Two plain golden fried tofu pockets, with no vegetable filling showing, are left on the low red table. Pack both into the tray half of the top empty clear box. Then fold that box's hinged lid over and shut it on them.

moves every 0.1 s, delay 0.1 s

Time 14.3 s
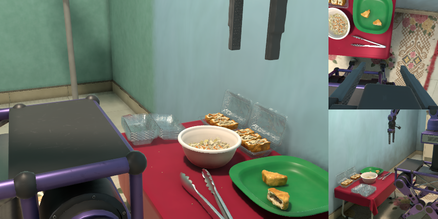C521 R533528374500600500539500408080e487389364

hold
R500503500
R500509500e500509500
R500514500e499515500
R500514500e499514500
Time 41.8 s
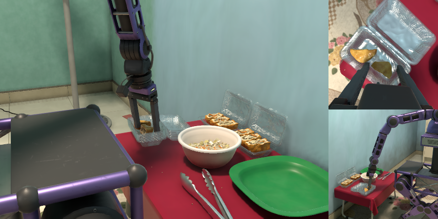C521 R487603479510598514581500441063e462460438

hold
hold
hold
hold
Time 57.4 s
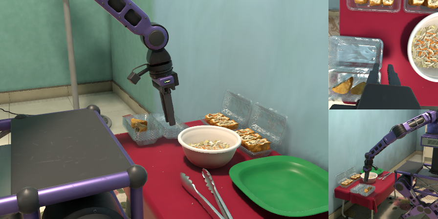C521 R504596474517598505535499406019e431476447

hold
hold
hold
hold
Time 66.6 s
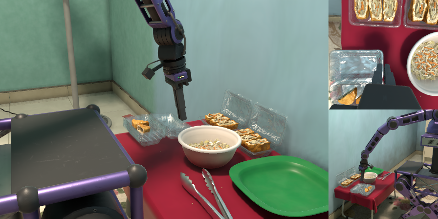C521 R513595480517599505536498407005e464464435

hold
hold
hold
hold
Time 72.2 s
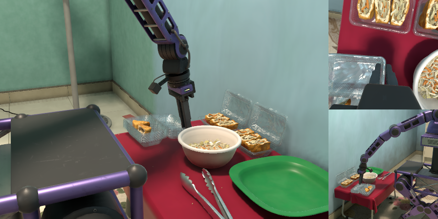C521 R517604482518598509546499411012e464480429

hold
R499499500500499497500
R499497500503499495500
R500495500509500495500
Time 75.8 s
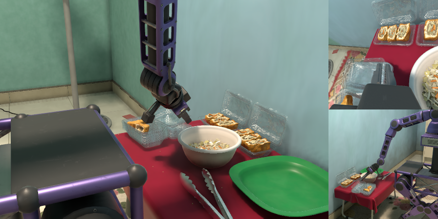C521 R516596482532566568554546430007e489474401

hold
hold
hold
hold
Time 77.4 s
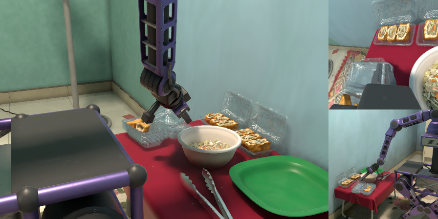C521 R516596482532566568554546430007e489474401

hold
hold
hold
hold
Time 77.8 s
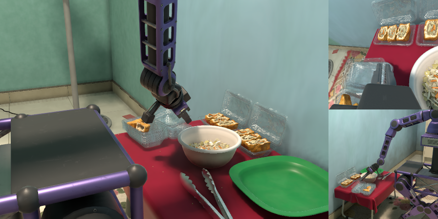C521 R516596482532566568554546430007e489474401

hold
hold
Re502503495
Re503506489
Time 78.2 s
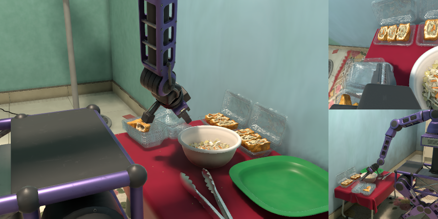C521 R516596482532566568554546430007e490475400

R499500499501500499500
R499498499503501496500
R498496498506502493500
R496495496508502489500
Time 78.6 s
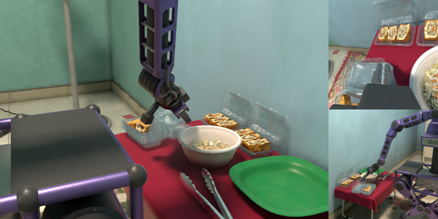C521 R516595482534564569555547431007e490476397

R495495495509503487500
R495494494510504486500
R494494494510504486500
R493494494509503486500
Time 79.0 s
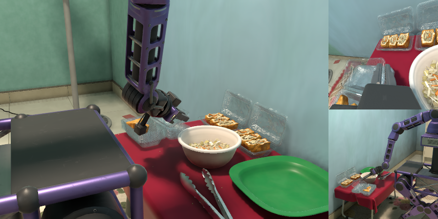C521 R514593479549544576561545435007e487485395

R493494494507503487500e490524492
R494495495506503488500e490521492
R495496496505503491500e491517496
R497497498502501495500
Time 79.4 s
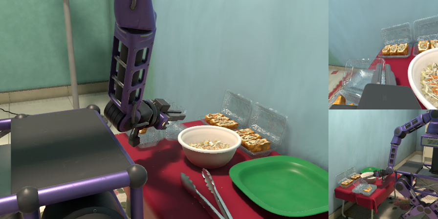C521 R511590477558526577566541436007e483494392

hold
hold
hold
hold
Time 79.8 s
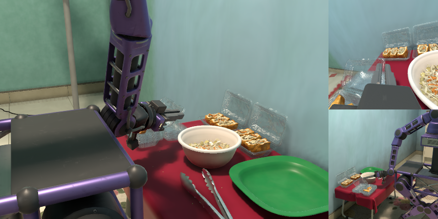C521 R511589476559524577566539436007e483494392

hold
hold
hold
hold
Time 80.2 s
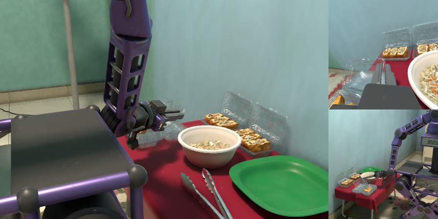C521 R511589476559524577566539436007e483494392

hold
hold
hold
hold
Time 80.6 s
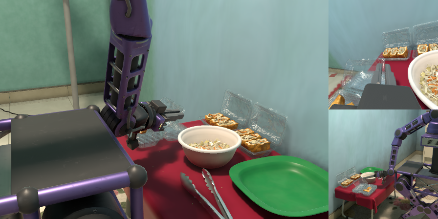C521 R511589476559524577566539436007e483494392

hold
hold
hold
hold
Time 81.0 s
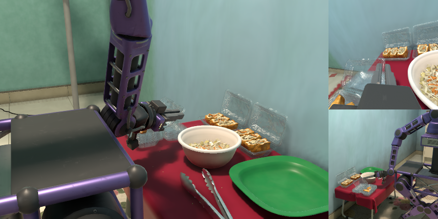C521 R511589476559524577566539436007e483494392

hold
hold
hold
hold
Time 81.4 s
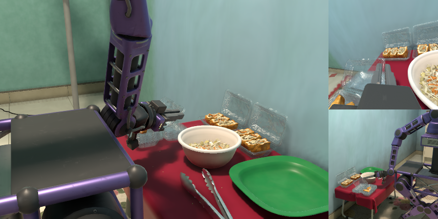C521 R511589476559524577566539436007e483494392

hold
hold
hold
hold
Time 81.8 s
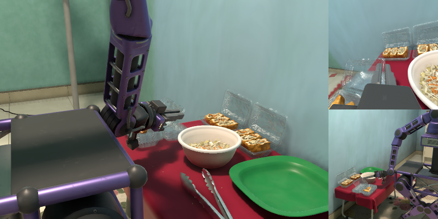C521 R511589476559524577566539436007e483494392

hold
hold
hold
hold
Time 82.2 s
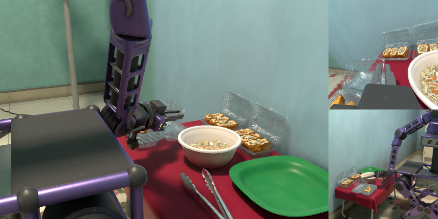C521 R511589476559524577566539436007e483494392

hold
hold
hold
hold
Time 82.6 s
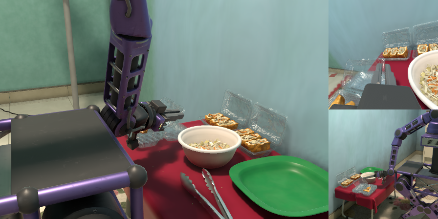C521 R511589476559524577566539436007e483494392

hold
hold
hold
hold
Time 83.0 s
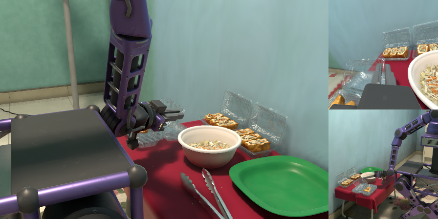C521 R511589476559524577566539436007e483494392

hold
hold
hold
hold
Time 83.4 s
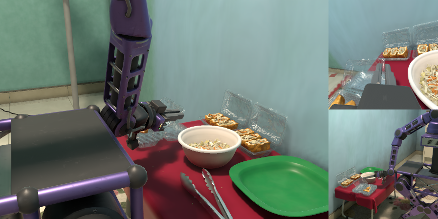C521 R511589476559524577566539436007e483494392

hold
hold
hold
hold
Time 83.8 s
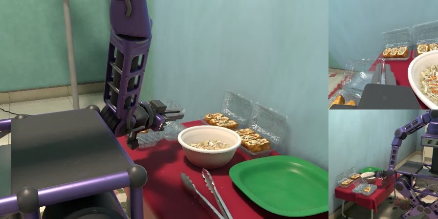C521 R511589476559524577566539436007e483494392

hold
hold
hold
hold
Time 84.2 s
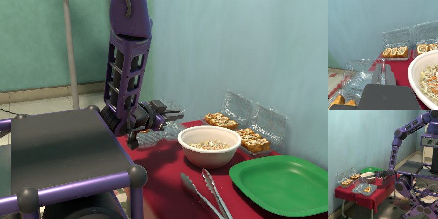C521 R511589476559524577566539436007e483494392

hold
hold
hold
hold
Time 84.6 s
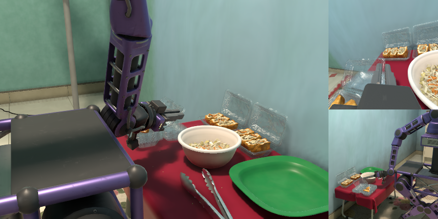C521 R511589476559524577566539436007e483494392

hold
hold
hold
hold
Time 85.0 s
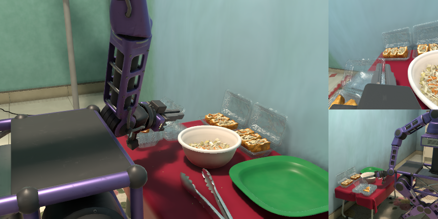C521 R511589476559524577566539436007e483494392

hold
hold
hold
hold
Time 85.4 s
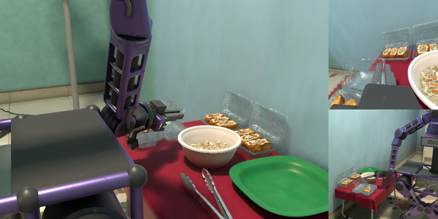C521 R511589476559524577566539436007e483494392

hold
hold
hold
hold
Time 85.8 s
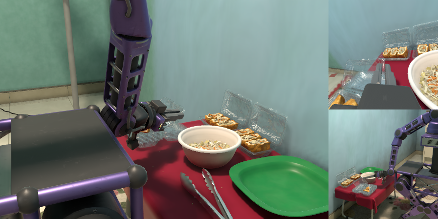C521 R511589476559524577566539436007e483494392

hold
hold
hold
hold
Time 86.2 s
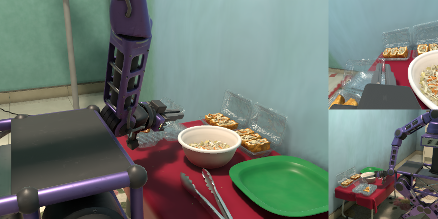C521 R511589476559524577566539436007e483494392

hold
R500499501499499499500
R500498501498497498500e502492507
R499497501496495497500
